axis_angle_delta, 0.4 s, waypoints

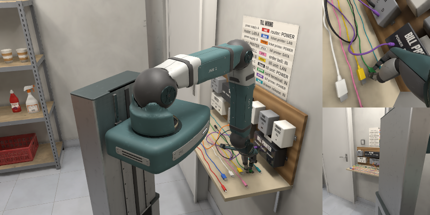R 197 504 895, 10 -1 -100, 16 99 1, 5, tips 16 32 124, 16 59 126, 6 44 69. Base. Camera 452 -522 1664, -53 74 -41, 82 57 -3

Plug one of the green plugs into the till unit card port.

position: -0.3 -0.2 -0.3; rotation: -0.02 -0.61 0.79 21.5; gripper: 0.0; thumb: -0.2 0.4 -0.1; index: 0.1 -0.5 -0.2; middle: 0.0 0.0 0.0
